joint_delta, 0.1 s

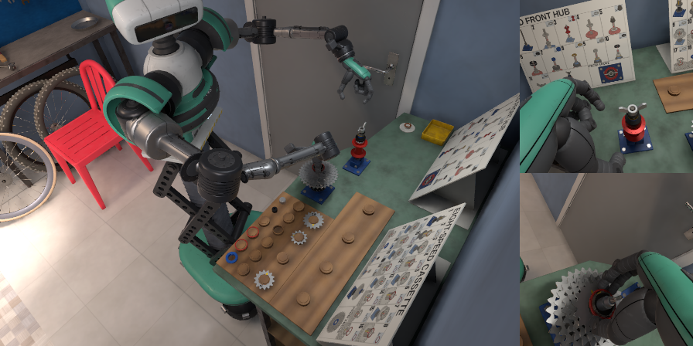R joints 88 30 -106 85 124 -50 -65, 443 -5 134, -1 1 -100, -21 98 1, 36, tips 15 21 124, 24 71 125, 6 73 125, -10 43 56, -22 42 51. L joints 45 59 -39 101 79 -60 25, 525 213 251, -8 -42 -90, -98 19 -1, 40, tips 15 -9 117, 15 -85 118, 6 -43 75, -9 -40 66, -21 -39 60. Torso joints 381. Base. Camera 567 -792 995, -26 62 -74, 95 28 -10

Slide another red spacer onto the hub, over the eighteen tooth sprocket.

R497499500497499501498485t500507499i500498500m500496499r500500500l501499500 L500500500500500500500499t500499500i500500500m500500500r500500499l500500500
